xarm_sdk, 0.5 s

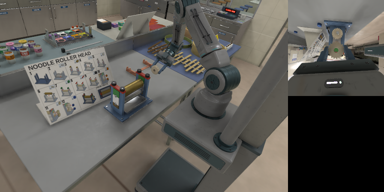R 458 -116 159, 3 85 -52, -99 -6 -15, 50. Base. Camera -50 713 717, 44 -64 -63, -76 -64 12
arm.set_servo_cartesian([458.1, -116.2, 159.5, -164.3, 57.2, -73.4])
arm.set_gripper_position(388)
base.move(0.0, 0.0, 0.0)

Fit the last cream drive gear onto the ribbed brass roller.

arm.set_servo_cartesian([458.5, -69.6, 124.3, -179.9, 60.3, -90.6])
arm.set_gripper_position(311)
base.move(-0.1, 0.0, 0.0)
